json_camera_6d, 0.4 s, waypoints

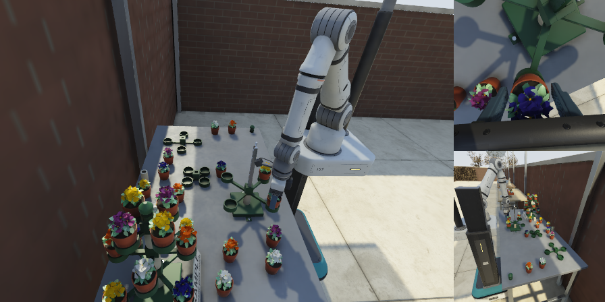R 182 186 906, -8 83 55, 34 -49 80, 66. Base. Camera 1506, 7 -83 -55
{"arm": {"position": [0.182, 0.186, 0.906], "rotation": [-0.937, -0.251, 0.244, 0.341, -0.494, 0.800], "gripper": 0.066}, "base": [0.000, 0.000, 0.000]}

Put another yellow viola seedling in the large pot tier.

{"arm": {"position": [0.185, 0.156, 0.886], "rotation": [-0.937, -0.251, 0.244, 0.340, -0.495, 0.800], "gripper": 0.066}, "base": [0.000, 0.000, 0.000]}
